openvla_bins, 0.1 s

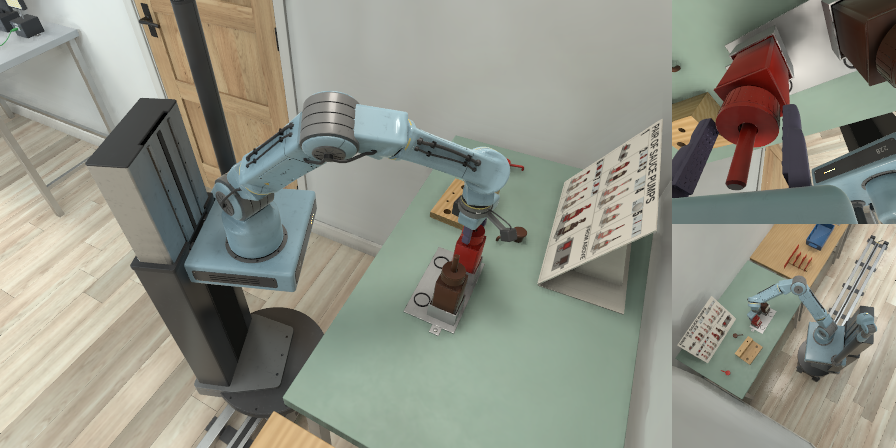R 297 29 1023, 4 70 72, -66 56 -50, 60. Base. Camera 925, -4 -70 -72

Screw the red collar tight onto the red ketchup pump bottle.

131 129 127 127 109 109 213 128 128 128
